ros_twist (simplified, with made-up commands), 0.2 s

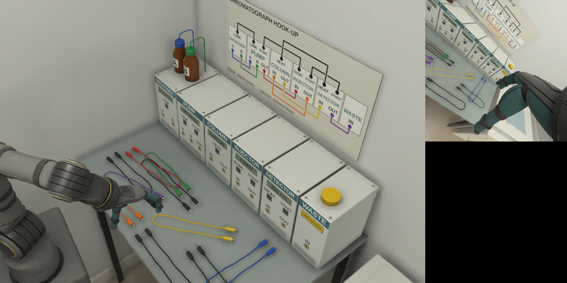R 305 -250 391, 0 0 -100, 100 0 0, 81, tips 13 -10 103, 18 89 104, 3 90 105. Base. Camera 157 -849 1163, 36 63 -68, 86 -51 -1

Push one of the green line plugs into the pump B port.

twist: {linear: {x: 0.008, y: 0.013, z: 0.001}, angular: {x: -0.01, y: 0.01, z: 0.00}}
gripper: {position: 0.081}
thumb: {thumb_x: 0.000, thumb_y: 0.000, thumb_z: 0.000}
index: {index_x: 0.000, index_y: 0.000, index_z: 0.000}
middle: {middle_x: 0.000, middle_y: 0.000, middle_z: 0.000}
cmd_vel: {linear: {x: 0.110, y: 0.132}, angular: {z: 0.38}}
